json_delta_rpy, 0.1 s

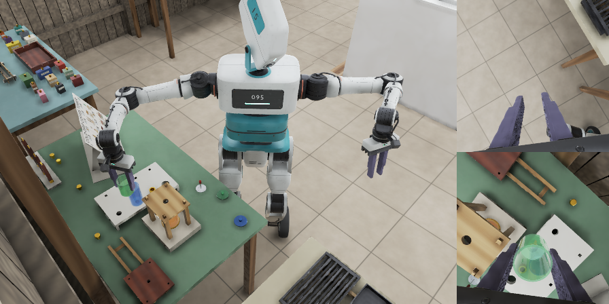R 425 -519 983, 0 -1 -100, -21 -98 1, 57. L 333 471 1008, 16 8 -98, 42 -91 0, 32. Base. Camera 1319 -7 2112, -70 -7 -72, -7 100 -3

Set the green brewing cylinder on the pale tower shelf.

{"right": {"position": {"x": 2.8, "y": 25.0, "z": 7.7}, "rotation": {"roll": -0.1, "pitch": 0.1, "yaw": 4.9}, "grip": 0.37}}
